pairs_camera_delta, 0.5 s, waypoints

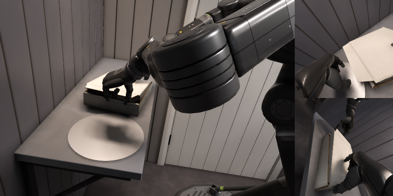R -42 -79 948, -53 77 36, -53 3 -84, 62, tips 16 -9 124, 15 94 127, 6 44 74, -10 40 66, -21 39 60. L -101 5 725, -10 79 60, 97 21 -12, 28, tips 16 -17 124, 15 -77 125, 6 -43 74, -10 -40 66, -21 -39 60. Base. Camera 1248, 12 -87 -47

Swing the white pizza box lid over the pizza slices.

R: position x=-4 y=+6 z=+2 rotation rx=+5.4 ry=+3.3 rz=-2.6 grip=-1 thumb thumb_x=-1 thumb_y=+0 thumb_z=+0 index index_x=+0 index_y=+0 index_z=+0 middle middle_x=+0 middle_y=+0 middle_z=+0 ring ring_x=+0 ring_y=+0 ring_z=+0 little little_x=+0 little_y=+0 little_z=+0 | L: position x=+1 y=+0 z=+0 rotation rx=-0.8 ry=+0.0 rz=+0.0 grip=+1 thumb thumb_x=+0 thumb_y=+0 thumb_z=+0 index index_x=+1 index_y=+1 index_z=+0 middle middle_x=+0 middle_y=+0 middle_z=-1 ring ring_x=+0 ring_y=-1 ring_z=-1 little little_x=+0 little_y=+0 little_z=+0 | base forward=+0 left=+0 turn_left=+0.0
